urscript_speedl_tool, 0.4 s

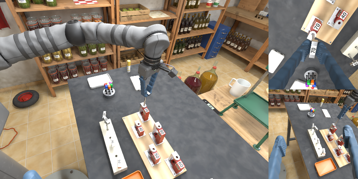R -182 254 38, 8 41 91, 90 -42 11, 124. L 82 455 458, 0 100 0, -71 0 -70, 12. Camera 1510, 4 69 72, 100 -6 0

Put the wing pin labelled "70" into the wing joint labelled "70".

speedl(in_tool([0.000, 0.000, 0.000, 0.00, 0.00, 0.00]), a=5) # right
rq_move(0) # right
speedl(in_tool([0.000, -0.001, 0.080, 0.00, 0.00, 0.00]), a=5) # left
rq_move(255) # left
